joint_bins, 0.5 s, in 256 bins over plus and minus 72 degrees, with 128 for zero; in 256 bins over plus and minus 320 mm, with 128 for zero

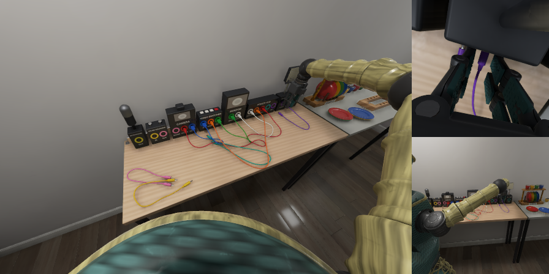R joints 112 36 42 55 -53 -71 -20, 966 -477 916, 5 3 -100, 45 -90 0, 26. Torso joints 565. Base. Head 5 46. Camera 131 5 1415, 70 6 -72, 8 -100 0

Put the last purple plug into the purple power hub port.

133 130 129 134 126 124 133 104 128 128 128 128 128 128
